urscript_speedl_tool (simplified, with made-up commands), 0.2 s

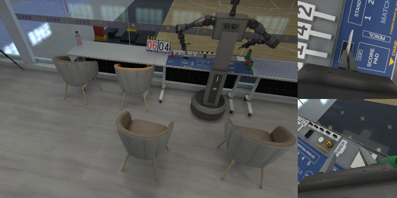R 1349 1308 2584, -34 71 62, 88 0 48, 72. L 571 1429 2638, 40 91 -9, -22 0 -98, 4. Base. Camera 2269, 0 67 74, 100 0 0

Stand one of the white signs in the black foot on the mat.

right: speedl(in_tool([0.000, 0.000, 0.000, 0.00, 0.00, 0.00]), a=5)
right: rq_move(89)
left: speedl(in_tool([-0.005, 0.001, 0.004, -0.01, 0.00, 0.02]), a=5)
left: rq_move(255)
set_base([0.000, 0.000, 0.00])
